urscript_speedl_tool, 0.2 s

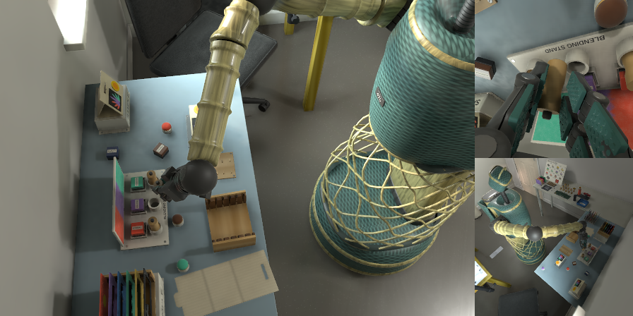R -208 1139 592, -48 82 30, -53 0 -85, 24. Camera 1240, -1 85 52, 100 1 0

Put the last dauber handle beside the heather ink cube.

speedl(in_tool([-0.012, 0.079, 0.023, -0.20, -0.48, -0.25]), a=5)
rq_move(213)
